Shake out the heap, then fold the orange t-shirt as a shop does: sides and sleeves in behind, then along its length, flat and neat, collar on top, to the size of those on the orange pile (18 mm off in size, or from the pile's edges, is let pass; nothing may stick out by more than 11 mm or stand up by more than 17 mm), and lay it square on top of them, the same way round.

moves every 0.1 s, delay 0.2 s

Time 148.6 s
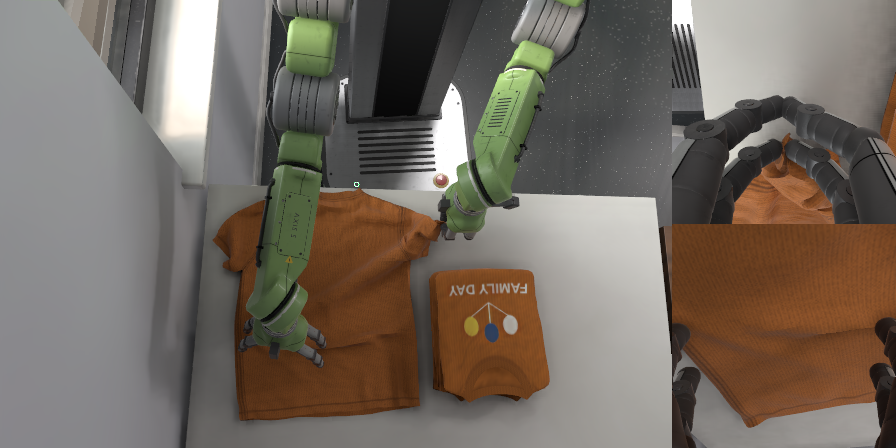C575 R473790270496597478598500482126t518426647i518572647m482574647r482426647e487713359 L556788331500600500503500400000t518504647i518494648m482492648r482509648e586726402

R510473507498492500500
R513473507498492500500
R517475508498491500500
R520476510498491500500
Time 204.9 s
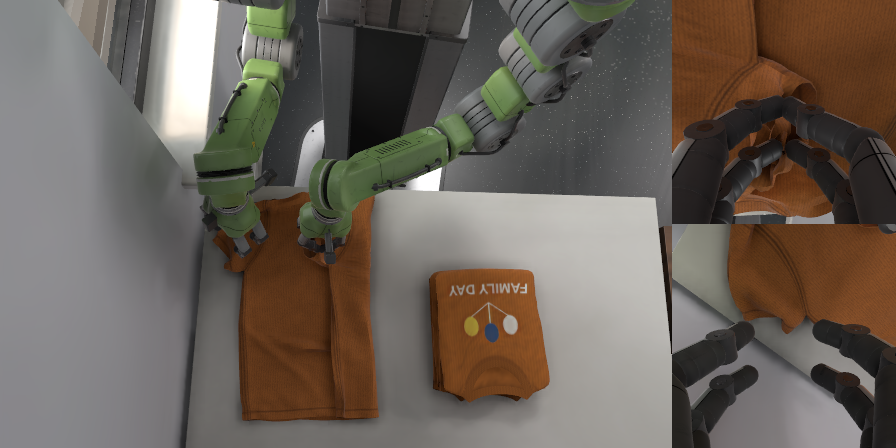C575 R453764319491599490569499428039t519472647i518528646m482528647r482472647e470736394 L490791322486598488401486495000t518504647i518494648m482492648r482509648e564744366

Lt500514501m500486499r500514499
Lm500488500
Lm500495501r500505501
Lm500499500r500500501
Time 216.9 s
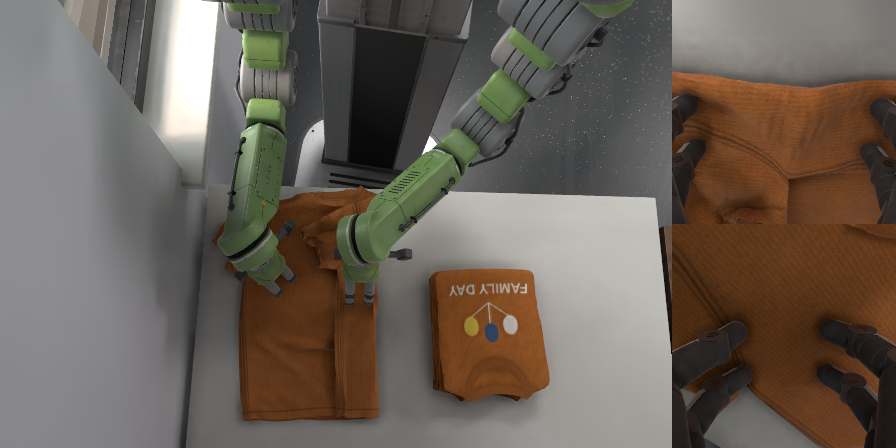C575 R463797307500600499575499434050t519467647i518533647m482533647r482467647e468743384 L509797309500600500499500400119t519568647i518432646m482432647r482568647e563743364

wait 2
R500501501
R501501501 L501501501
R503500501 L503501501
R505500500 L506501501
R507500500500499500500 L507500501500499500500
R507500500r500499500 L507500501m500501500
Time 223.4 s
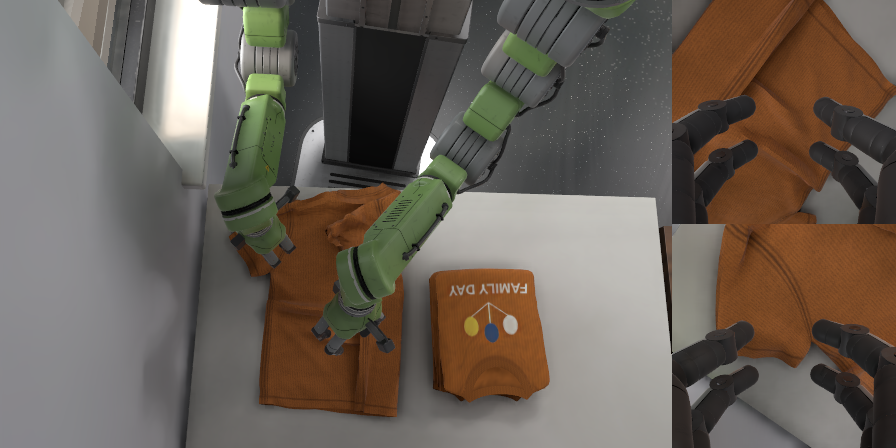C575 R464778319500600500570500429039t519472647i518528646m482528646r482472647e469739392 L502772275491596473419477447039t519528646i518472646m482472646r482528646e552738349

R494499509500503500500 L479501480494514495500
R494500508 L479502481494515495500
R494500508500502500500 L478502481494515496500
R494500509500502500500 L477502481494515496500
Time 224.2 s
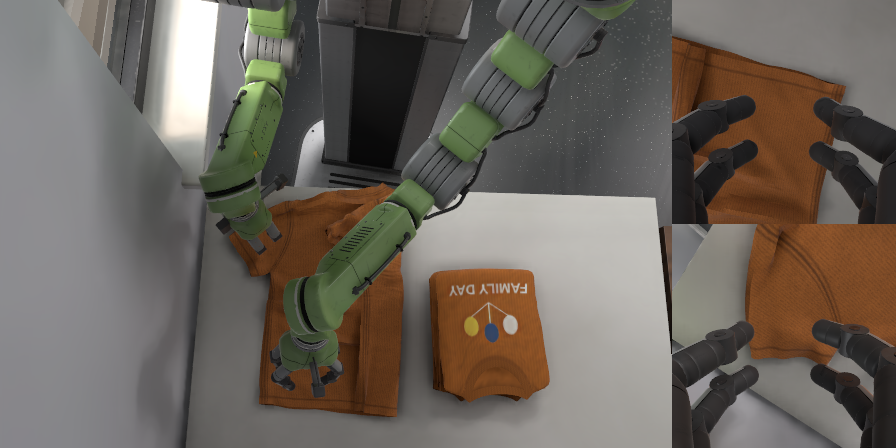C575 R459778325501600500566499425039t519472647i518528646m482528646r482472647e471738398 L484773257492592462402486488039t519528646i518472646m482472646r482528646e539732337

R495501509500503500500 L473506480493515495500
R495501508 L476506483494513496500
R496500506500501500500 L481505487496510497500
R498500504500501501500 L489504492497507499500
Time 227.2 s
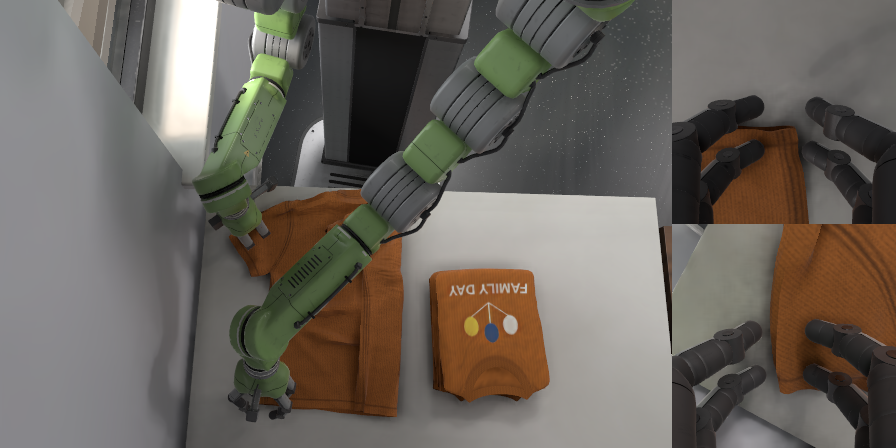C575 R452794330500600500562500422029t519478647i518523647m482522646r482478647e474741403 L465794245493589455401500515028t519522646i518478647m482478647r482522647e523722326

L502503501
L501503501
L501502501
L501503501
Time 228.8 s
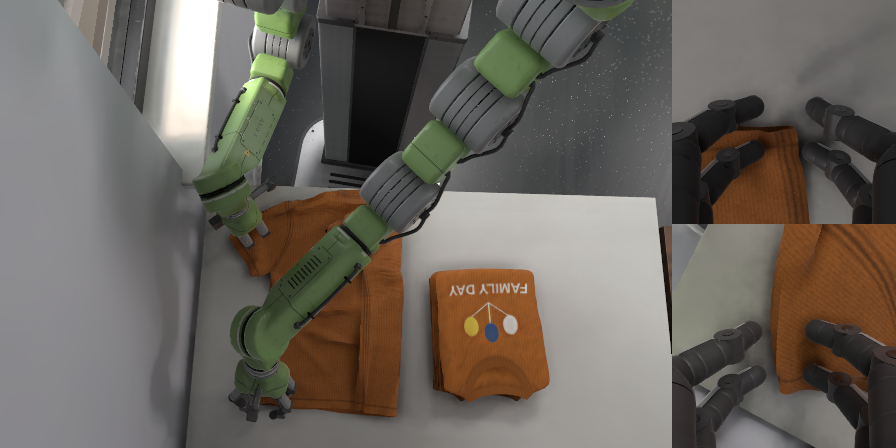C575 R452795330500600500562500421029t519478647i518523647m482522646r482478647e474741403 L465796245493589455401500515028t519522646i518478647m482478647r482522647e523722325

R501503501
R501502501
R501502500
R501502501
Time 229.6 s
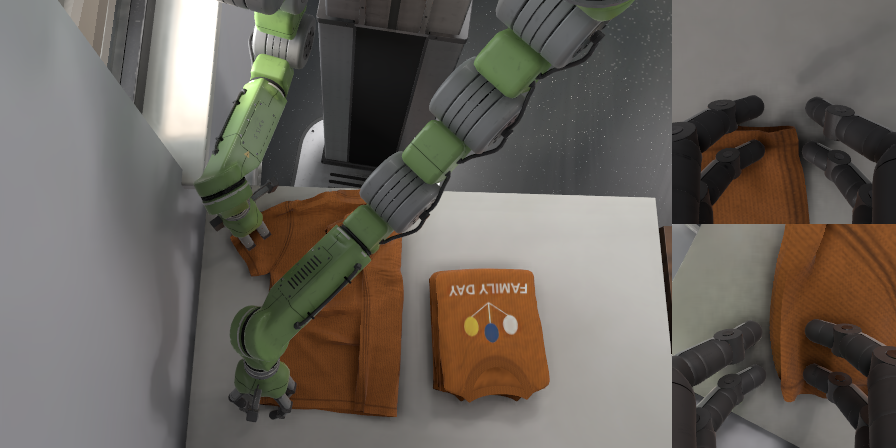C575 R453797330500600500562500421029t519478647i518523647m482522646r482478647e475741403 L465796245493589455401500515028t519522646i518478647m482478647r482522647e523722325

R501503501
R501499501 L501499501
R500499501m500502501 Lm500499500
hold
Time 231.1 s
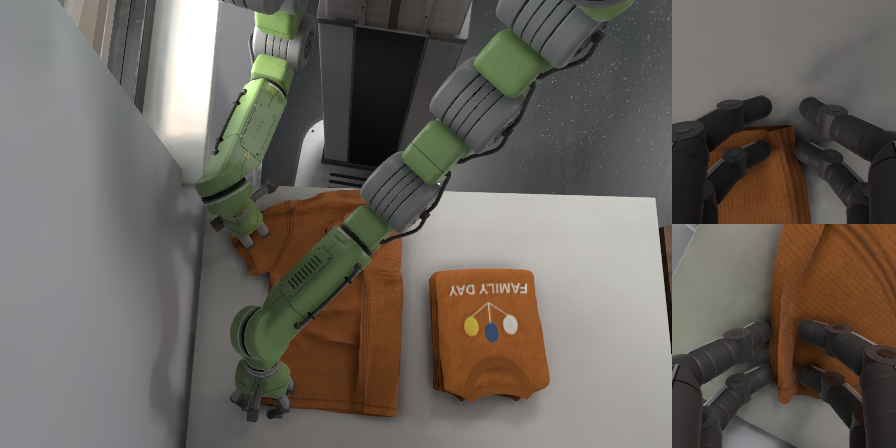C575 R452797330500600500562500422016t519485647i518517647m482516647r482484647e475741403 L465795245493589455401500515017t519517646i518484647m482483647r482516647e523722325

Rt500505500i500495500m500495500r500506500 Lt500496501i500505500m500505500r500495500
Rt500505500i500495500m500495500r500506500 Lt500496500i500505500m500505500r500495500
Rt500505500i500495500m500495500r500506500 Lt500494500i500505500m500505500r500495500
Rt500505500i500494500m500495500r500506500 Lt500494500i500505500m500506500r500494500
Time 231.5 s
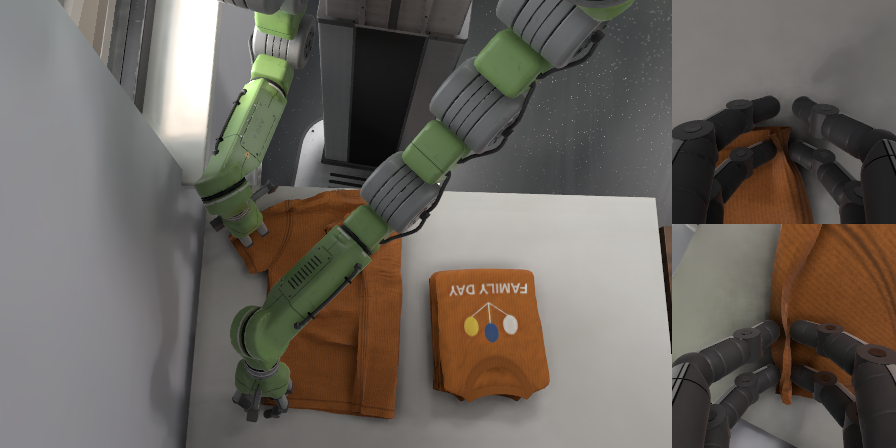C575 R453797330500600500562500422005t519491647i518512647m482511647r482491647e475741403 L465795245493589455401500515006t519512647i518490647m482488647r482511647e523722325

Rt500506500i500494500m500494500r500507500 Lt500495500i500505500m500506500r500494500
Rt500507499i500493499m500493499r500507499 Lt500494500i500506500m500506500r500494500
Rt500503499i500497499m500492499r500505498 Lt500493499i500507499m500503499r500492499
Rt500511495i500485494m500486494r500516493 Lt500495499i500505499m500505498r500494498
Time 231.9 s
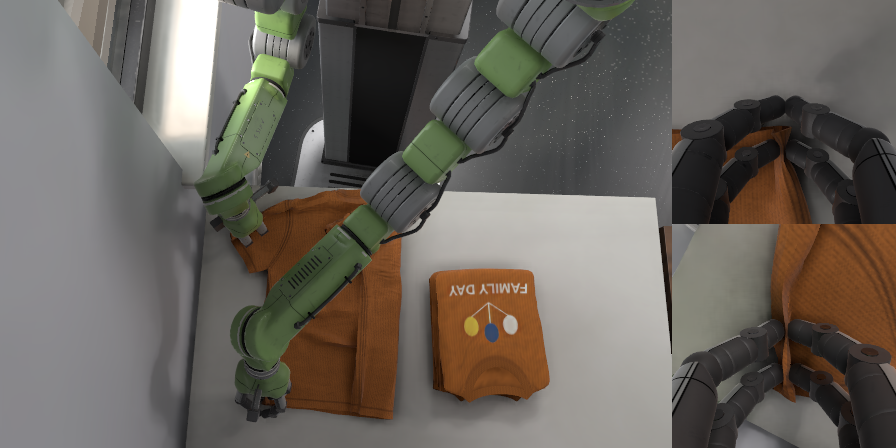C575 R453797330500600500562500421000t519494648i518510648m482510648r482493649e475741403 L465795245493589455401500515000t519507647i518494648m482490648r482508648e523722325

Rt500520489i500473485m500473485r500528484 Lt500490495i500515493m500516493r500484493
Rt500527484i500462476m500463476r500539474 Lt500482490i500527485m500528486r500473485
Rt500528483i500462475m500462475r500539473 Lt500475484i500537475m500539476r500463475
Lt500475484i500537474m500539475r500462474
Rm500463475
Lt500476485
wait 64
R501498501500498500500 L501499501
R502495501499496500500 L501497501
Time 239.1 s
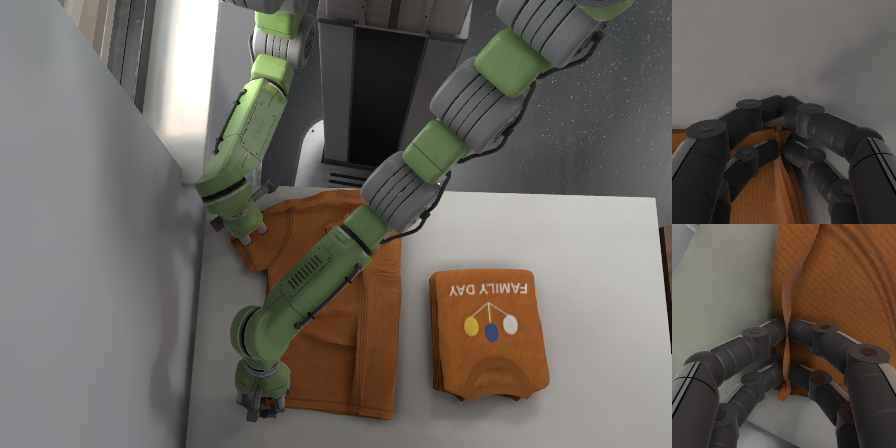C575 R453797330500600500562500422000t519494648i518510648m482509648r482493649e475741403 L465795245493589455401500515000t519504647i518494648m482491648r482506648e523722325

R503492501499495500500 L502495500
R504490501499494500500 L503493500
R505489501498494500500 L503493500
R506489500498493500500 L503492500
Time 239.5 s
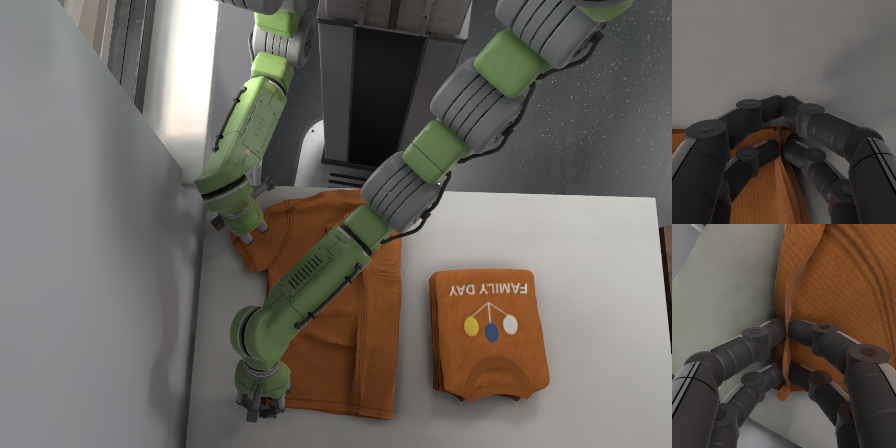C575 R453795330500600499566499425000t519494648i518510648m482509648r482493649e475741404 L465794244493589455401500515000t519504647i518494648m482491648r482506648e523722326

R507489501498492500500 L504492500
R507488501498491500500 L505493501500499500500
R508487500497491500500 L505493500
R509487500497490500500 L505492500501499501500
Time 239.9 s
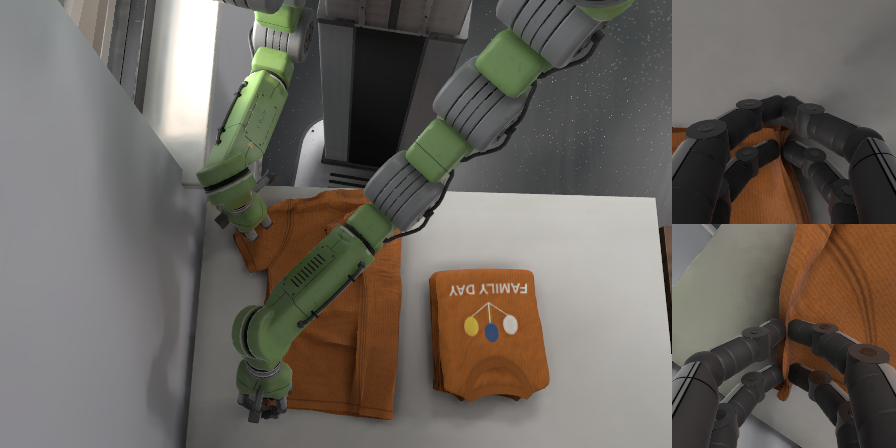C575 R455791330501600496574497432000t519494648i518510648m482509648r482494649e474740406 L467792244493589455401500515000t519504647i518494648m482491648r482506648e525723326

R511487501497489500500 L506492500
R511487501498488500500 L507492500
R512488500497487500500 L507493500
R513488500497487499500 L508493499500499500500
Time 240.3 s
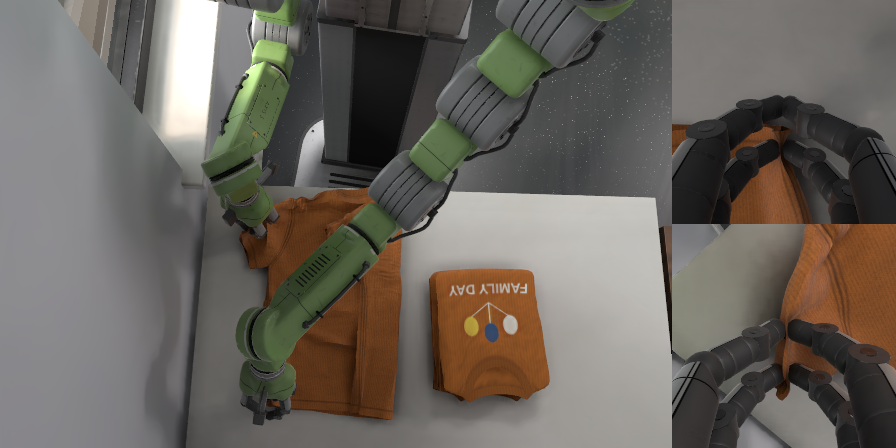C575 R459785330502600493583495445000t519494648i518510648m482509648r482494649e474739408 L468788244493589456401499514000t519504647i518494648m482491648r482506648e526724327

R514488501497486499500 L508492499
R515488500496486500500 L509493499501499501500
R516489500496485500500 L510493499501499501500
R516489501496485500500 L510493499
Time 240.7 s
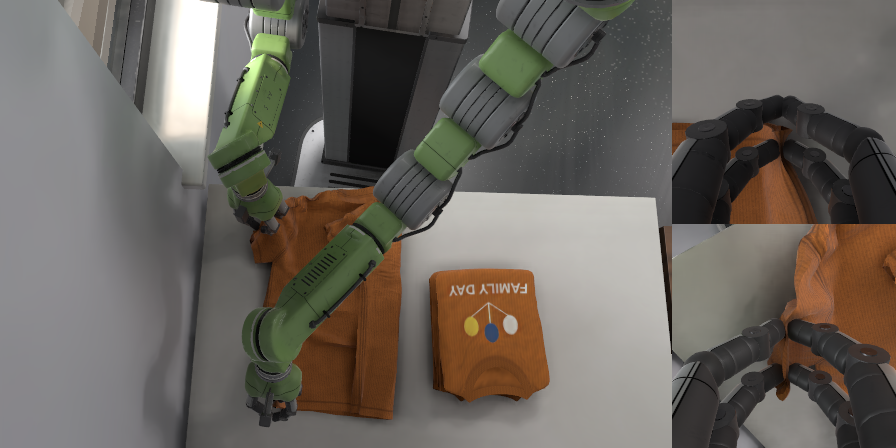C575 R464780330504599489592492462000t519495648i518510648m482509648r482494649e473738410 L471786244493590456401499513000t519504647i518494648m482491648r482506648e528725327

R517490501496484499500 L510495500501499500500
R518491500496484499500 L510495499501498501500
R518492500496484500500 L510495498
R518493500496485500500 L511496499
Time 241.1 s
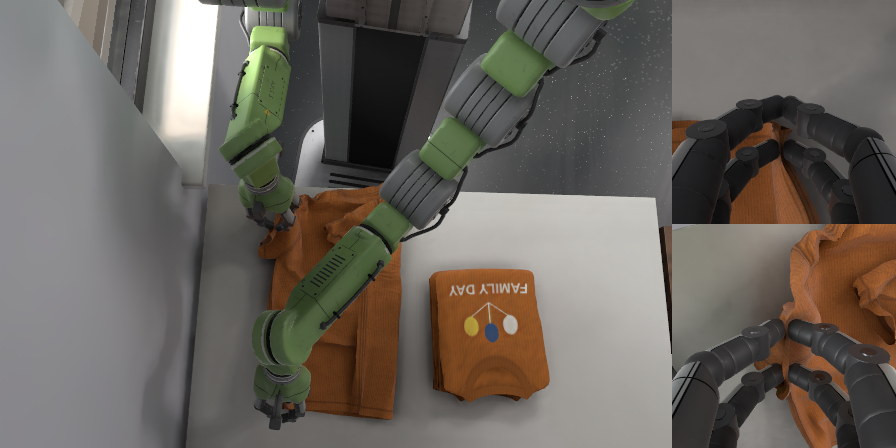C575 R471776330507598484598490483000t520495648i518510648m482509648r482494649e470736413 L475783243493590457401498511000t519504647i518494648m482491648r482506648e531726328

R518494500496485499500 L511497499500499500500
R518495500496485499500 L511497499
R518496500496485500500 L511499499501498501500
R517498501496485500500 L511499499
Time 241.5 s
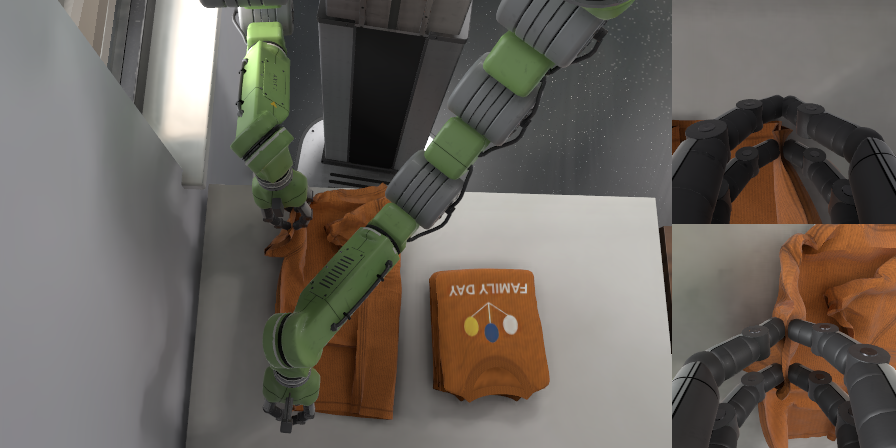C575 R479773329512597481599489508000t520495648i518510648m482509648r482494649e466736415 L480782242493590457401497509000t519504647i518494648m482491648r482506648e534728328

R517499500497486500500 L510499499
R516500500497487499500 L509500500501499500500
R516501500497487499500 L509501499
R515502501497488499500 L509502499500499501500
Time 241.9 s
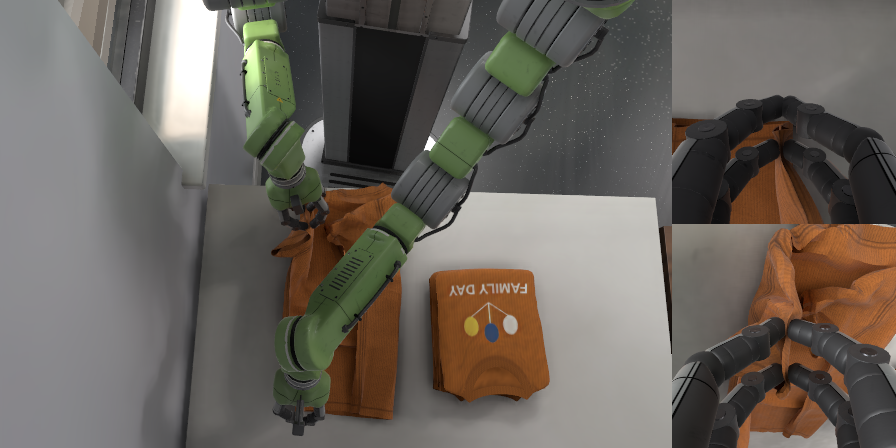C575 R485773329515597479596490526000t520495648i518510648m482509648r482494649e463736415 L483782242493591458400496508000t519504647i518494648m482491648r482506648e535728329

R514503500497489500500 L509502499500499501500
R513504500497490500500 L508502500
R512505501497491500500 L507503500501499500500
R511506501498491500500 L507504500
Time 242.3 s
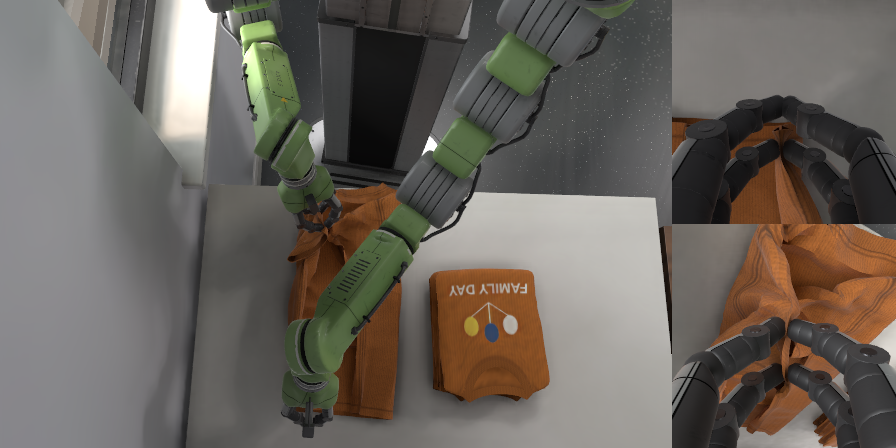C575 R491774329520596478590491542000t521495648i518510648m482509648r482494649e460736414 L486783241492591459400495506000t519504647i518494648m482491648r482506648e537729329

R511506501498492499500 L506504499
R510506500498493499500 L506504500500499501500
R508506500498494500500 L505504500
R507507500498495500500 L504504500
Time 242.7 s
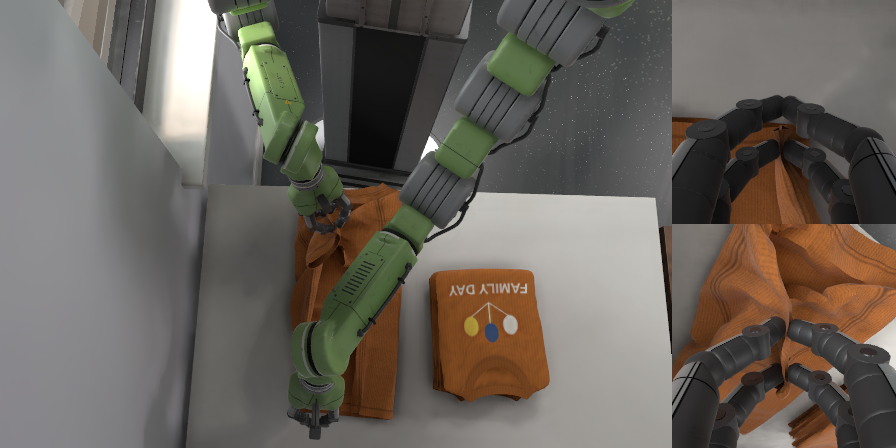C575 R495777329523595478584492553000t521495648i518510648m482509648r482494649e458737414 L489785241493591460400495506000t519504647i518494648m482491648r482506648e538730329

R506508501499496500500 L504504500
R506508501499496500500 L503504500r500463474
R505507501499496500500 L503505501
R504506500499497500500 L503504501
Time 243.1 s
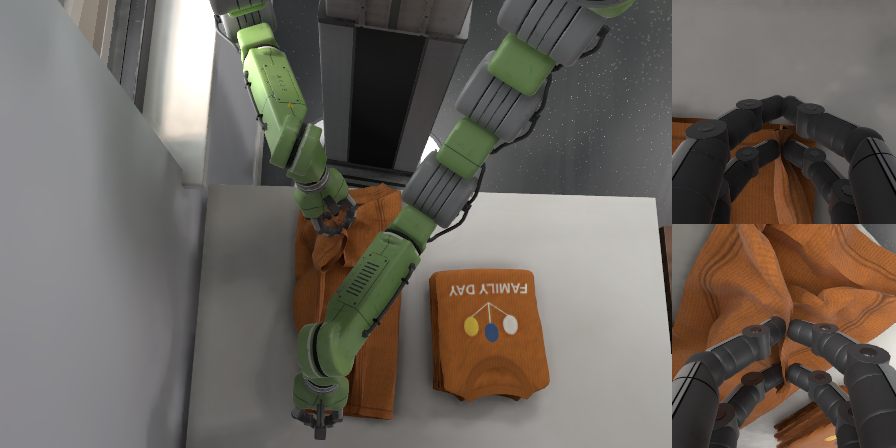C575 R498780329524594478580493559000t521495648i518510648m482509648r482494649e457737414 L490787241492591460400494505000t519504647i518494648m482491648r482506648e539731329

R503506501 L502504501
R503506501499499500500 L502503500
R502504501
R501501500500499500500
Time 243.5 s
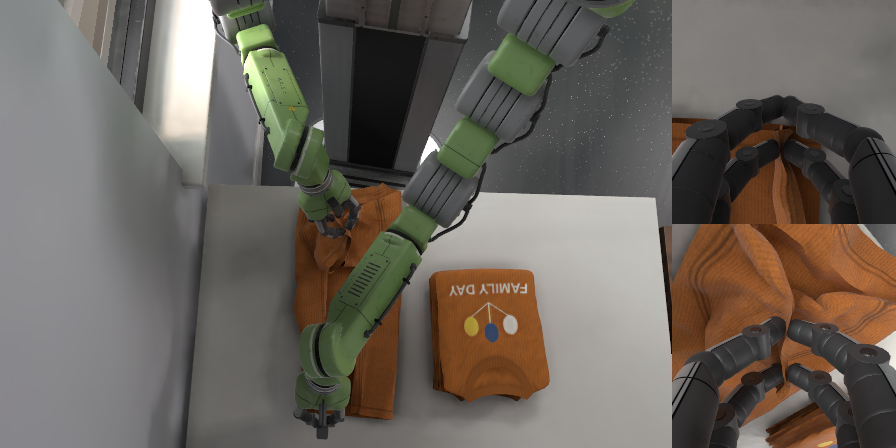C575 R499783329525594478578494562000t521495648i518510648m482509648r482494649e456737413 L491789241492591460400494505000t519504647i518494648m482491648r482506648e540731330

hold
hold
hold
hold
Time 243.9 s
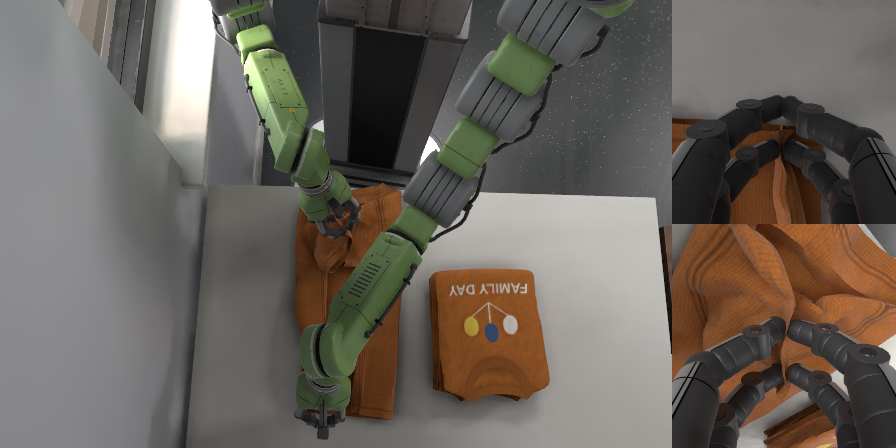C575 R499783329526594478578494563000t521495648i518510648m482509648r482494649e456737413 L491789241492591460400494505000t519504647i518494648m482491648r482506648e540731330

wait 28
R502501501500499501500 L500500501
R504502501500498501500 L500501500
R507503500500497502500 L500502500
R508503500500496503500 L500502500500501499500
R509503500501495503500 L500502500
R509504500501495503500 L500502500500501499500
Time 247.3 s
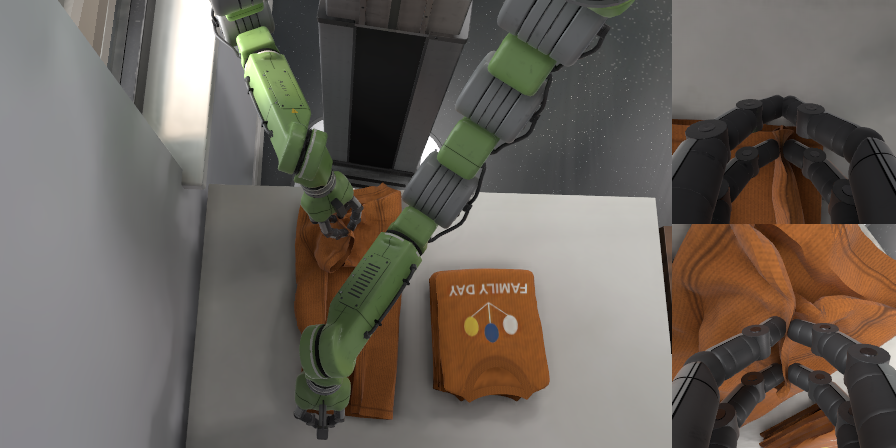C575 R501784329525594478576495564000t521495648i518510648m482509648r482494649e456738412 L491790241492591460400494505000t519504647i518494648m482491648r482506648e540731329

R509504500501495503500 L500503500500501499500
R508505501501495503500 L500503500500502499500
R508504500501495503500 L500502500
R509504500501496503500 L500502500500501499500
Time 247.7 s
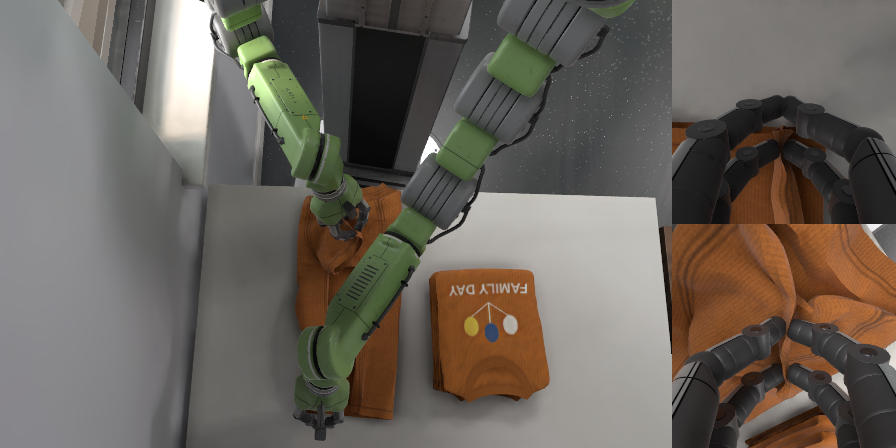C575 R504786328522596481572497570000t521495648i518510648m482509648r482494649e455739407 L491791240493591460400496506000t519504647i518494648m482491648r482506648e539731329

R507503500500497503500 L500501500
R506502501500497502500 L500501500
hold
hold
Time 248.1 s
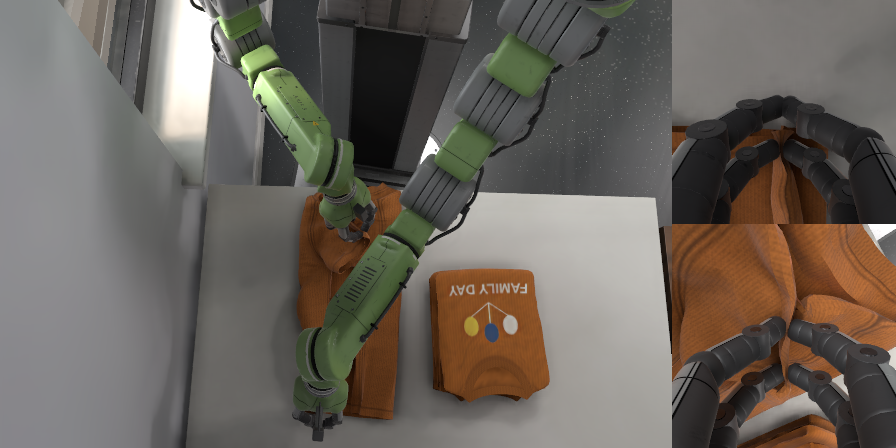C575 R507788328519597483568500573000t521495648i518510648m482509648r482494649e455740403 L490792240494592460400497508000t519504647i518494648m482491648r482506648e538730328

hold
hold
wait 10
L503499501i500536475m500538476r500463475
L505498501t500485490i500526483m500528483r500474483
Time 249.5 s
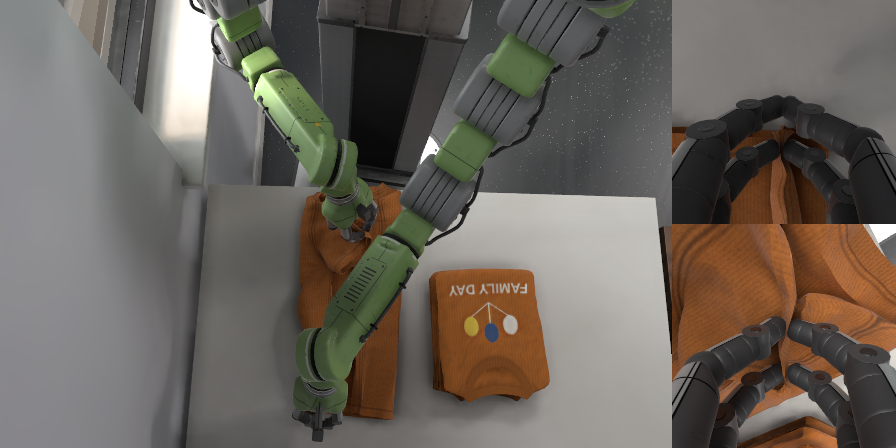C575 R508788328518597484567500575000t521495648i518510648m482509648r482494649e455741403 L490793240494592460400497508000t519504647i518494648m482491648r482506648e538730328

L507498501t500502497i500505494m500508494r500495494
L508497501t500514499i500488498m500492498r500511498
L507497501t500514500i500486500m500489499r500514499
L505496501m500487500r500514500
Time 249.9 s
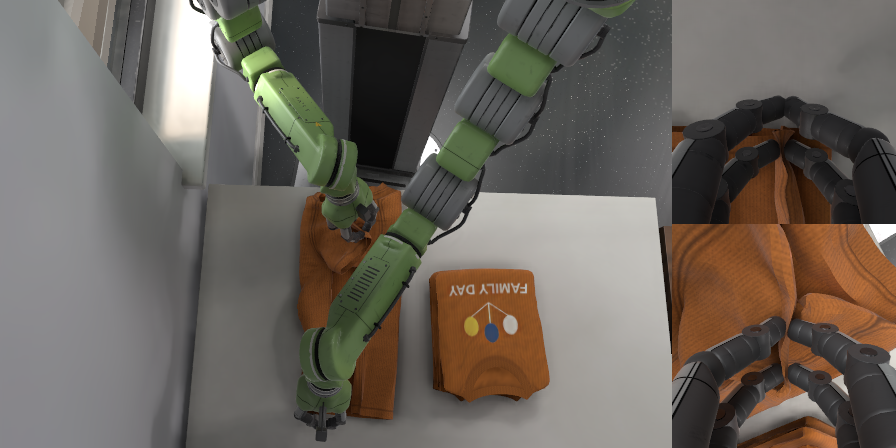C575 R508788328518597484567500575000t521495648i518510648m482509648r482494649e455741403 L492792240494591460400497508000t519507646i518495646m482491647r482507647e539731329

Lm500493501r500508501
Lm500498500r500502500
hold
Lm500501500r500499500
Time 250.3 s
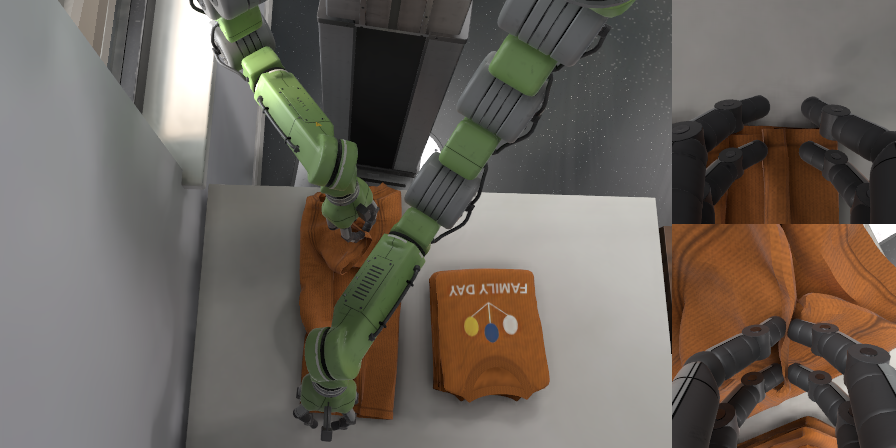C575 R508788328518597484567500575000t521495648i518510648m482509648r482494649e455741403 L494791240494591460400497508021t519519646i518482647m482480646r482520646e541731329

L501499501
L501498501t500503500i500496500m500497500r500503500
L501492501t500509500i500490500m500491500r500509500
L502485500t500513500i500486500m500487500r500513500
L505478501
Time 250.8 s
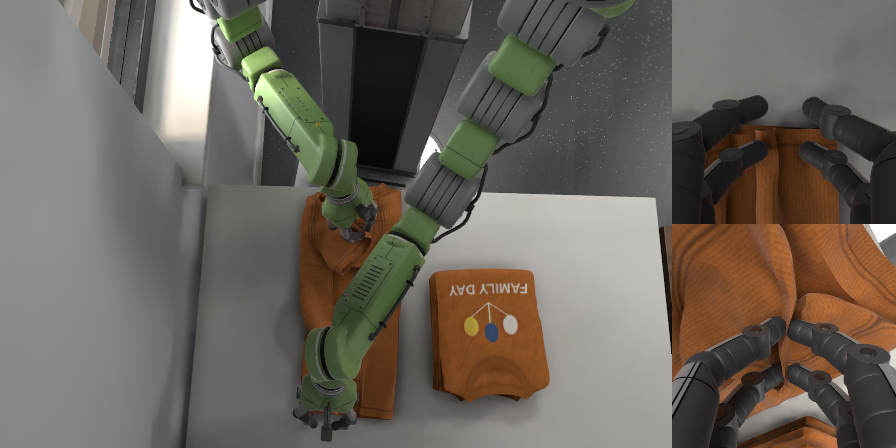C575 R508788328518597484567500575000t521495648i518510648m482509648r482494649e455741402 L494791240494592460400497508025t519521646i518480647m482479646r482521646e541731329

L509474501
L514475500501501499500
L520478498
L526481497501500499500
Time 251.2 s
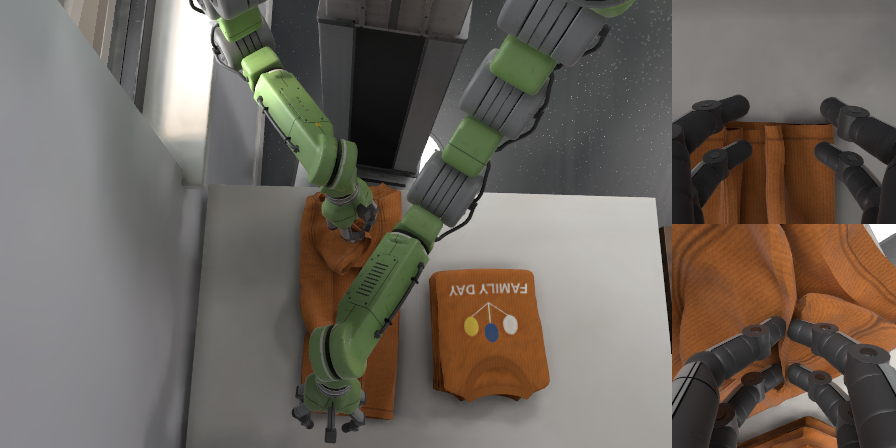C575 R508788328518597484567500575000t521495648i518510648m482509648r482494649e455741403 L496782240494591460400497508049t519533646i518467647m482468646r482532647e542731330

L530484498501500499500
L532485499502500499500
L532485500502500498500
L531485501
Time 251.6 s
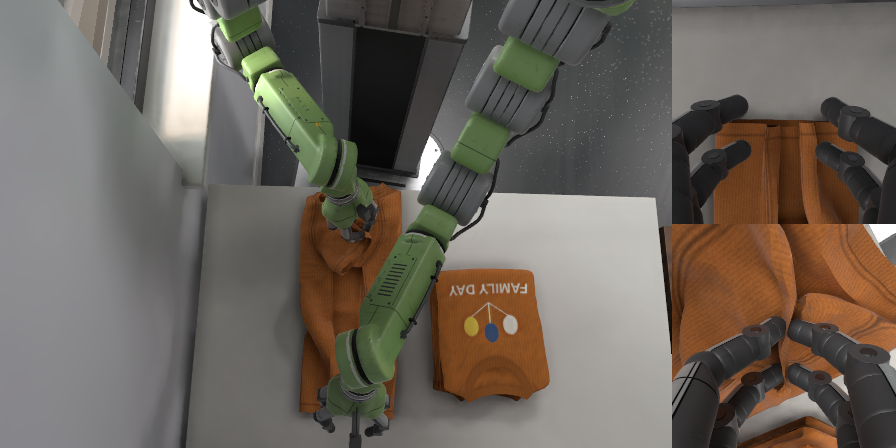C575 R508788328518597484567500575000t521495648i518510648m482509648r482494649e455741403 L507774239494592461400498509050t519533646i518467647m482467646r482533647e545731330

L529486502502500499500
L529487503502500499500
L529487503502499499500
L525490504
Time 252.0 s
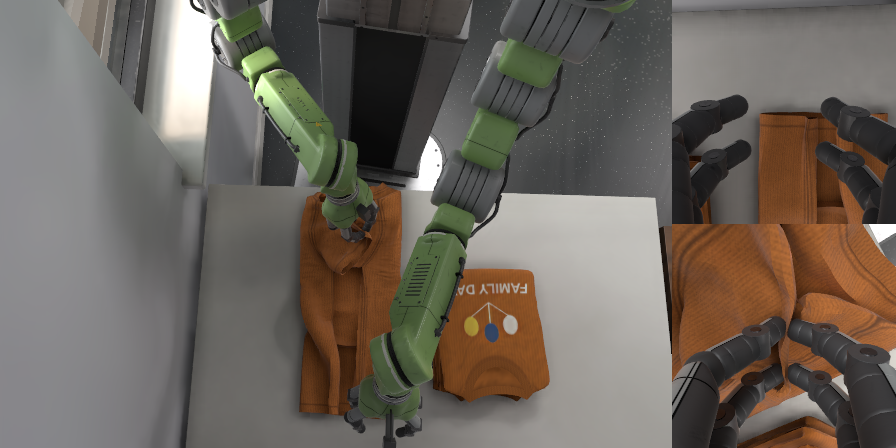C575 R508788328518597484567500575000t521495648i518510648m482509648r482494649e455741403 L521768240496593464400499509050t519533646i518467647m482467646r482533647e551731331

L517493504501500499500
L509497502
R500500500 L503498501501500499500
hold
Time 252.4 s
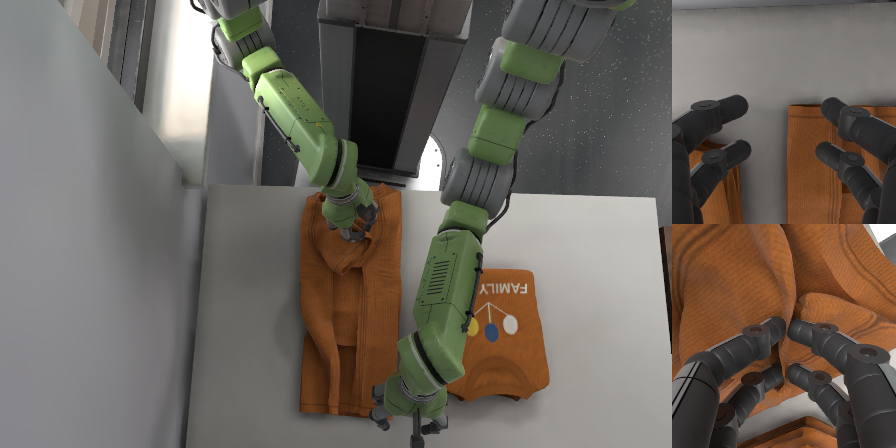C575 R508788328518597484567500575000t521495648i518510648m482509648r482494649e455741403 L528765241497594465400500509050t519533646i518467647m482467646r482533647e554731332

hold
hold
hold
R502499502500499501500
R505500503501497503500
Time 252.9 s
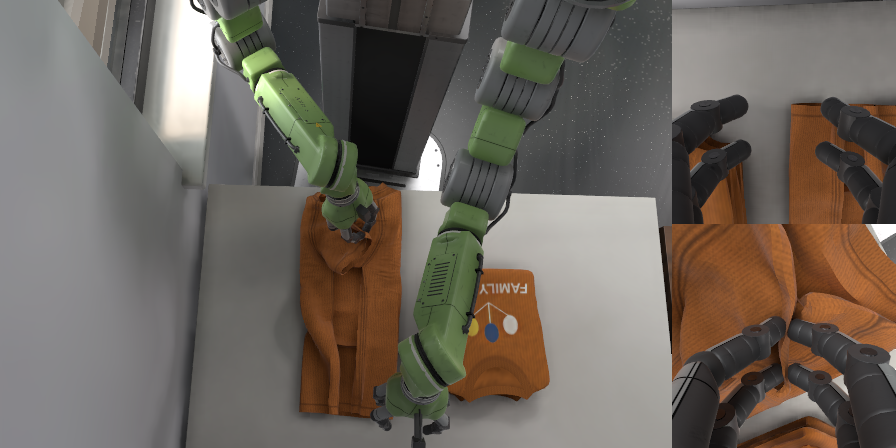C575 R508788328518597484567500575000t521495648i518510648m482509648r482494649e456741402 L529765241497594466400500509050t519533646i518467647m482467646r482533647e554730332

R507500503501496505500
R508501504502495505500
R508501504502494506500
R507501505502494506500
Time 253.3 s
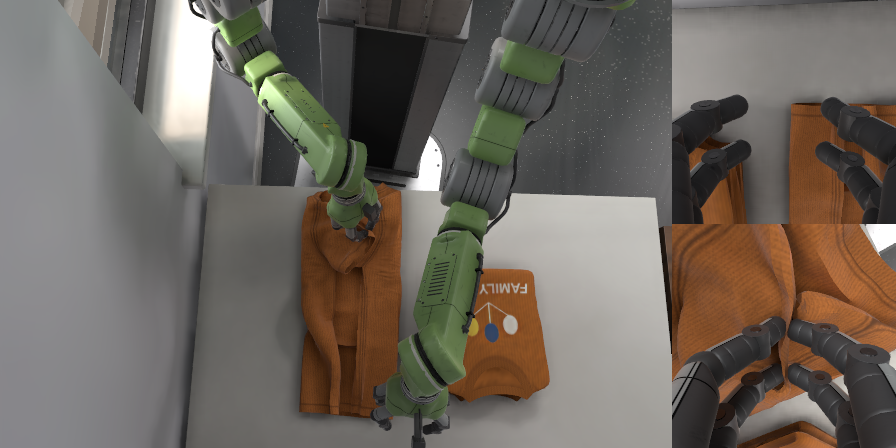C575 R509788329514598485564502577000t521495648i518510648m482509648r482494649e456741400 L529765241497594466400500509050t519533646i518467647m482467646r482533647e554730332

R505502505501496504500
R503503505501497503500
R502505505
R502506505
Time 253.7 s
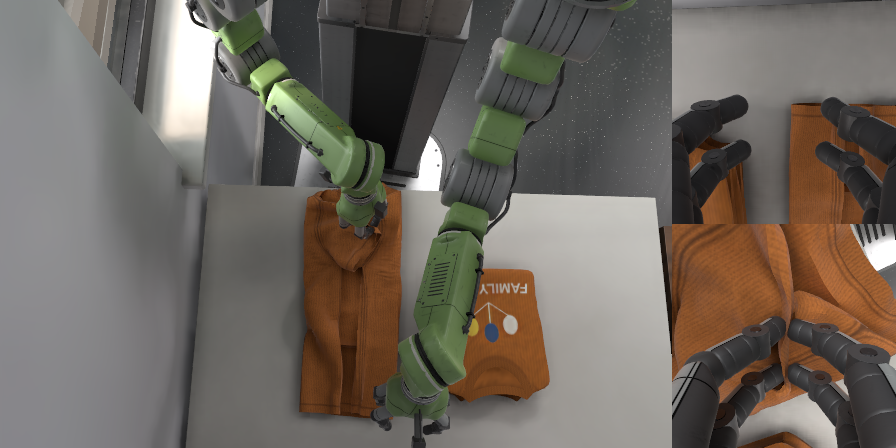C575 R512789331508599488558505581000t521495648i518510648m482509648r482494649e457741396 L529765241497594466400500509050t519533646i518467647m482467646r482533647e554730332

R501506504m500463476
R501504503
hold
R500501502
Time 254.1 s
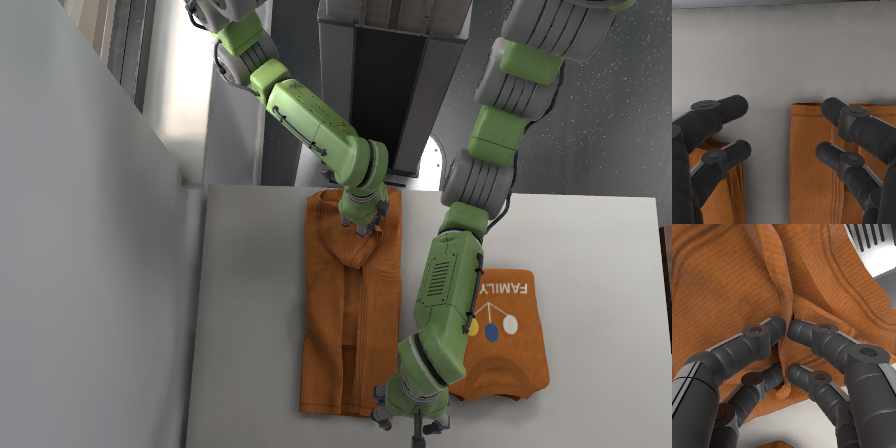C575 R512791332507599489557505582000t521495648i518510648m482509648r482494649e457742395 L529765241497594466400500509050t519533646i518467647m482467646r482533647e554730332

R500500501
hold
hold
hold
R502499502t497523486i500465479m500467479r500535477
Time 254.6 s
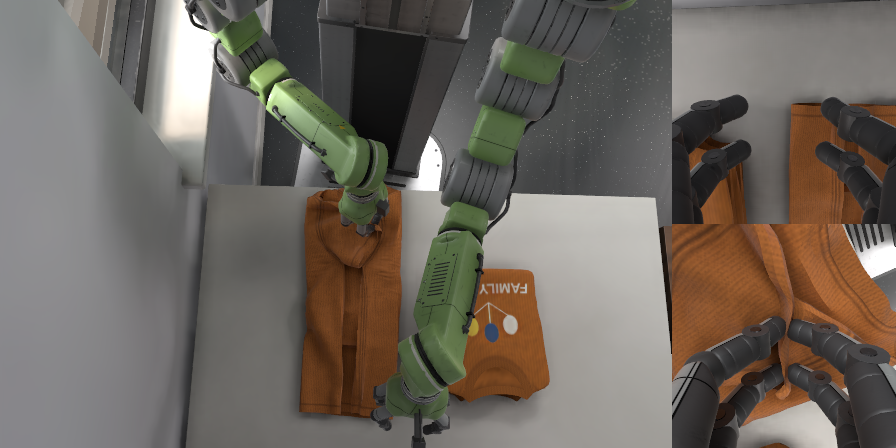C575 R512792332507599489557505582000t521495648i518510648m482509648r482494649e456742396 L529765241497594466400500509050t519533646i518467647m482467646r482533647e554730332

R503499504t497509493i500482489m500483489r500517488
R503498505t497492498i500502497m500503497r500496496
R502498505t498487499i500510499m500510499r500488498
R502497504t499486500i500512500m500512500r500486499
R502496503m500511501r500488501
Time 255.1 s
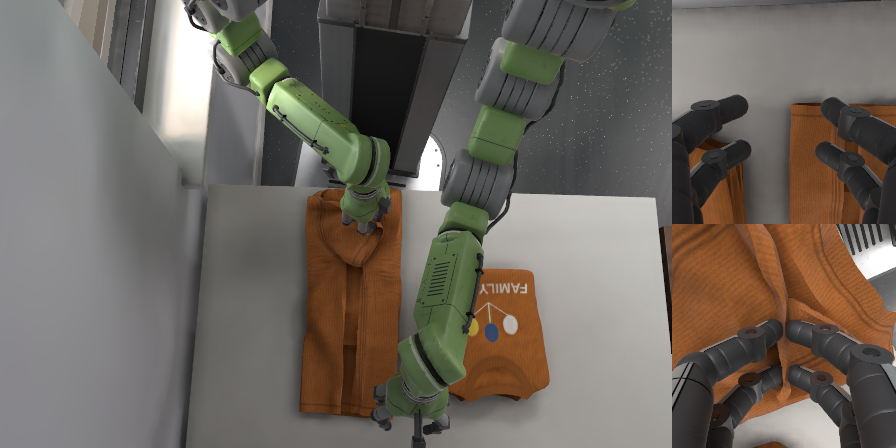C575 R513791334507599489557505582001t519491646i518509646m482509646r482492646e456742395 L529765241497594466400500509050t519533646i518467647m482467646r482533647e554730332

Rt500497500i500504500m500504500r500495500
hold
Ri500499500m500499500r500501500
Rt500501500
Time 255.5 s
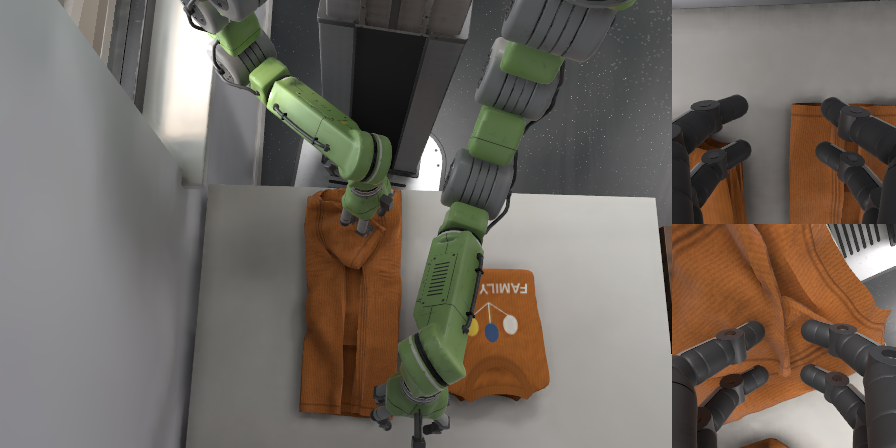C575 R514790334507599489557505582023t519480646i518519646m482519646r482480646e456741395 L529765241497594466400500509050t519533646i518467647m482467646r482533647e554730332

R500498501t500496500i500504500m500504500r500497500
R501491502t500491500i500510500m500510500r500491500
R501484503t500487500i500513500m500513500r500487500
R501477503500501500500
R500474501500502500500i500506500m500506500
R497476498500506500500
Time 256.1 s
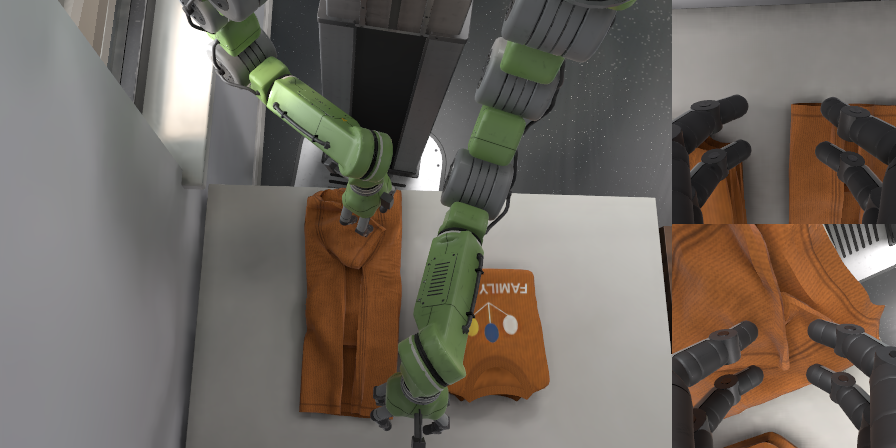C575 R514787335508599489557505582038t519473646i518527647m482527646r482474646e456741395 L529765241497594466400500509050t519533646i518467647m482467646r482533647e554730332

R492482494499511500500
R485486489499513499500
R480488484499513499500
R476489479499513500500
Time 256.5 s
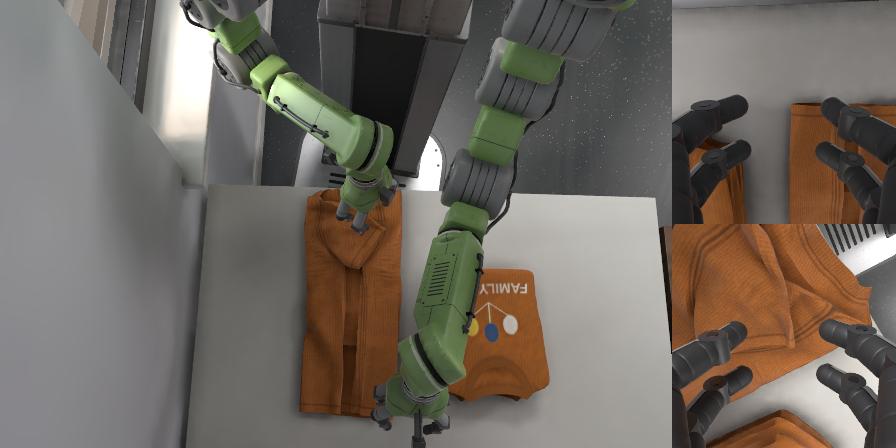C575 R512778334507599488564505577049t519467646i518532647m482532646r482467646e457740394 L529765241497594466400500509050t519533646i518467647m482467646r482533647e554730332

R473490477499513500500
R471491474499513500500
R469492472499513500500
R469492471499513500500
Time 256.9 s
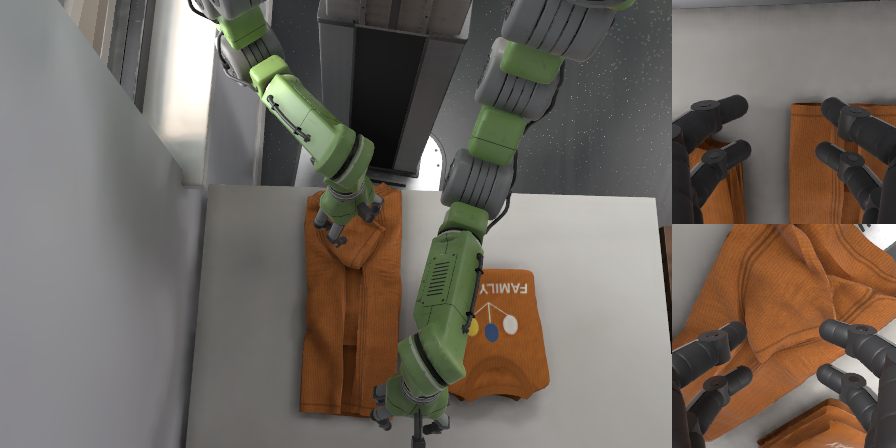C575 R503773325506599485577505564049t519467646i518533647m482533646r482467646e460739395 L529765241497594466400500509050t519533646i518467647m482467646r482533647e554730332

R470493471499513500500
R473494472499513500500
R476494473499511500500
R479494474498507501500
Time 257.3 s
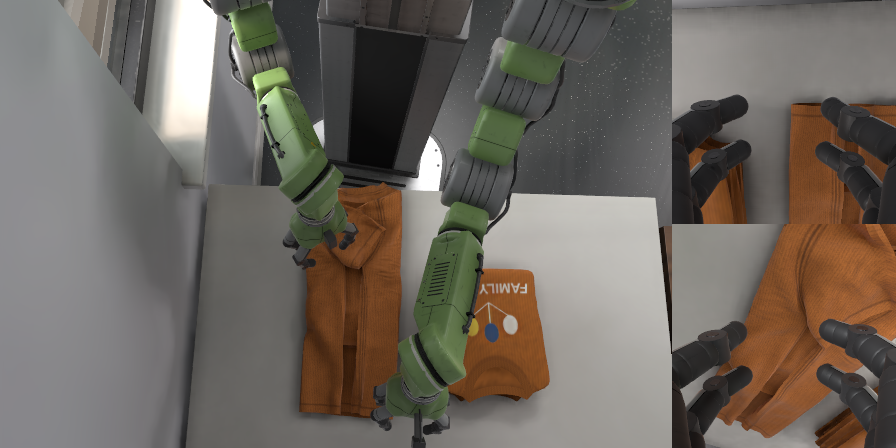C575 R490770313504599484587504549049t519467646i518533647m482533646r482467646e466739390 L529765241497594466400500509050t519533646i518467647m482467646r482533647e554730332

R480494474498504501500
R482494475498503501500
R482494474498502501500
R482495473498502501500
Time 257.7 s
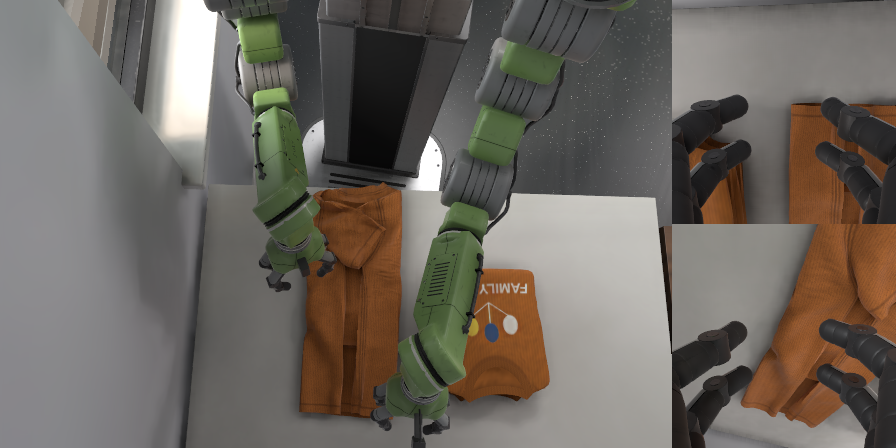C575 R481768301502598482592505538049t519467646i518533647m482533646r482467646e468739382 L529765241497594466400500509050t519533646i518467647m482467646r482533647e554730332

R482495472498502501500
R483495472498502502500
R484495471498502502500
R485496471498502501500
